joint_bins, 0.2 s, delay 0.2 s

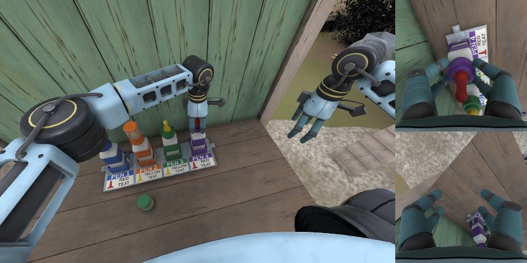R joints -34 79 49 123 -90 107 69, 345 -411 240, 0 1 -100, -73 68 0, 67, tips 19 -42 131, 19 42 131, -19 42 131, -19 -42 131. L joints 90 -10 -93 56 -88 88 -128, 487 -108 175, 0 0 -100, -97 25 0, 40, tips 19 28 131, 19 -28 131, -19 -28 131, -19 28 131. Torso joints 700. Base. Camera 126 -21 613, 60 -14 -79, -24 -97 0

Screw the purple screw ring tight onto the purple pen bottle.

128 128 128 128 128 128 128 156 128 128 128 128 128 128 128 128 128 128 128 128 129 127 127 126 129 129 213 105 128 127 128 128 128 128 128 128 128 128 128 128 128 128 128 128
